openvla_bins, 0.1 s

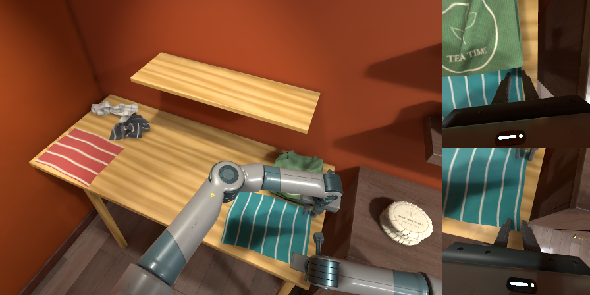R 291 402 942, 11 32 94, 95 24 -20, 29. L 353 259 1077, 4 53 85, 95 24 -19, 28. Base. Camera 983, 2 -67 -74

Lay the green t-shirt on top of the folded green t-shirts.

128 129 129 128 128 128 57 128 129 129 128 128 128 56 128 128 128
